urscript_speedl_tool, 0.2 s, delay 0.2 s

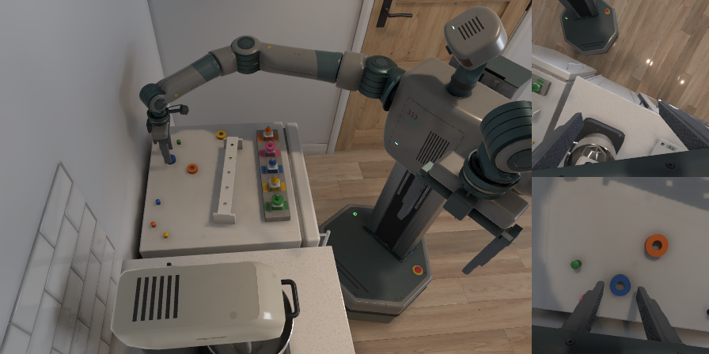R -319 1050 905, 0 100 -1, 10 -1 -99, 55. L 323 589 324, 0 100 0, 64 0 -77, 128. Base. Camera 1940, 3 79 61, 100 -3 0

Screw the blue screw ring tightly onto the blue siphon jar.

speedl(in_tool([0.004, -0.001, 0.062, 0.00, 0.00, 0.00]), a=5) # right
rq_move(145) # right
speedl(in_tool([0.000, 0.000, 0.000, 0.00, 0.00, 0.00]), a=5) # left
rq_move(0) # left
set_base([0.000, 0.000, 0.00])
